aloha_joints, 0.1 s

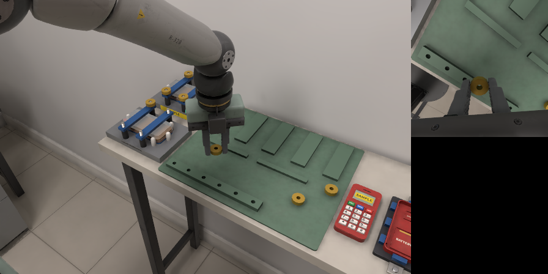R joints 34 33 20 98 -14 51 -49, 544 -176 935, 1 -1 -100, 66 -75 1, 26. Torso joints 500. Base. Camera 98 -479 1439, 60 45 -66, 57 -82 -4
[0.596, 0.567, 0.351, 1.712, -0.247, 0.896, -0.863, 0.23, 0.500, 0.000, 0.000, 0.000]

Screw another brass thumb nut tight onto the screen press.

[0.554, 0.521, 0.404, 1.783, -0.254, 0.890, -0.915, 0.00, 0.500, 0.000, 0.000, 0.000]
